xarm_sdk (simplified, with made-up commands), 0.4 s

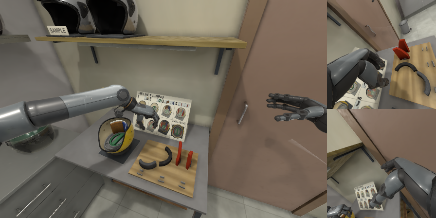R 477 -394 383, 46 86 -23, 89 -45 10, 96, tips 17 -13 122, 29 106 123, 6 107 125, -18 107 121. L 593 59 203, 2 -8 -100, -24 97 -8, 38, tips 17 -20 124, 26 -74 125, 6 -74 125, -13 -40 66. Base. Camera 139 -2 607, 83 -2 -55, -2 -100 0
right.set_servo_cartesian([476.7, -394.3, 383.1, 156.6, -75.2, 85.9])
right.set_gripper_position(850)
right.move_thumb(16.8, -12.7, 121.9)
right.move_index(29.1, 105.9, 123.5)
right.move_middle(5.6, 107.0, 124.6)
right.move_ring(-18.0, 106.8, 121.1)
left.set_servo_cartesian([593.4, 59.5, 203.3, -175.3, -0.2, -166.3])
left.set_gripper_position(335)
left.move_thumb(16.8, -19.6, 123.6)
left.move_index(26.0, -74.0, 125.0)
left.move_middle(5.6, -73.9, 124.8)
left.move_ring(-13.1, -40.1, 66.4)
base.move(0.0, 0.0, 0.0)

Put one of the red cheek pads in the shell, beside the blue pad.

right.set_servo_cartesian([476.4, -394.0, 383.3, 156.5, -75.2, 86.0])
left.set_servo_cartesian([565.6, -24.4, 185.6, -175.4, -0.2, -177.2])
left.set_gripper_position(334)
left.move_thumb(16.8, -19.1, 122.9)
left.move_index(26.0, -74.4, 125.0)
left.move_middle(5.6, -73.8, 124.8)
left.move_ring(-13.5, -40.4, 66.0)
